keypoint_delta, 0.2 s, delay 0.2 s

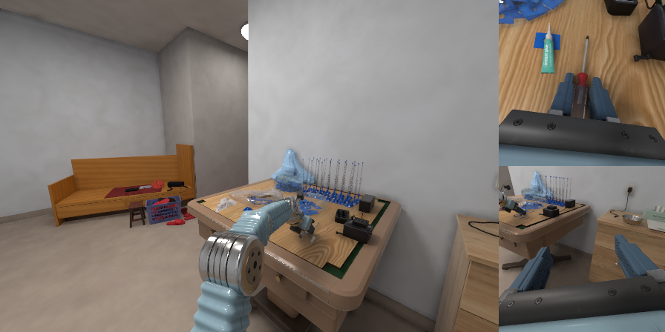R 425 251 -33, 33 7 94, 92 -26 -30, 94. L 246 398 701, 55 64 53, 69 0 -72, 26. Camera 420, 0 18 98, 100 0 0

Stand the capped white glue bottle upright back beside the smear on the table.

R500500500 L501494499501501500494501505
